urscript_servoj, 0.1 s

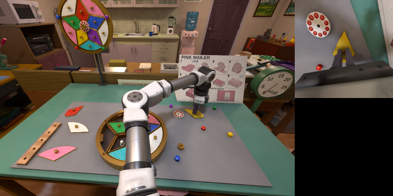R joints -17 99 87 77 82 95 45, 796 -226 887, 0 0 -100, 96 -28 0, 11. Torso joints 533. Base. Head 4 35. Camera 258 6 1342, 82 6 -57, 7 -100 0
servoj([-0.2948, 1.7366, 1.5208, 1.3447, 1.4238, 1.6533, 0.7903])
rq_move(229)
set_torso([0.533])
set_base([0.000, 0.000, 0.0000])
set_head([0.0693, 0.6099])

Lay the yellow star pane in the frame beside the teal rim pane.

servoj([-0.2932, 1.7473, 1.5132, 1.3387, 1.4155, 1.6636, 0.7926])
rq_move(255)
